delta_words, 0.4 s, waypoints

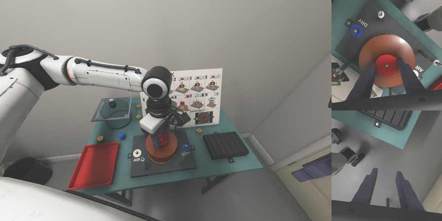R 386 334 97, 0 100 0, 92 0 38, 42. L -18 396 231, 0 100 0, -57 0 -82, 50. Base. Head 15 45. Camera 1366, 0 71 71, 100 0 0

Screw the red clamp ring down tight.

R right 0 L right 0 cw 11 close 12 B500500500
